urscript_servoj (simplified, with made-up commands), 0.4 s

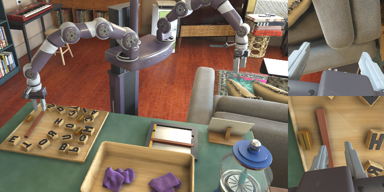R joints 115 63 16 57 1 45 115, -153 -659 94, 1 1 -100, 76 65 1, 33. L joints 6 42 3 84 1 42 -6, 567 234 259, 16 0 -99, 0 -100 0, 94. Torso joints 798. Base. Camera 974 -1157 895, -53 66 -54, 77 64 3
right: servoj([2.0001, 1.1008, 0.2822, 0.9883, 0.0115, 0.7814, 2.0010])
right: rq_move(166)
left: servoj([0.0978, 0.7385, 0.0572, 1.4665, 0.0228, 0.7246, -0.1134])
left: rq_move(0)
set_torso([0.798])
set_base([0.000, 0.000, 0.0000])

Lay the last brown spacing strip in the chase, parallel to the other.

right: servoj([2.0338, 1.2321, 0.2184, 0.8534, 0.0007, 0.8399, 2.0273])
left: servoj([0.0982, 0.7381, 0.0576, 1.4672, 0.0225, 0.7231, -0.1135])
set_base([0.000, 0.000, -0.0002])
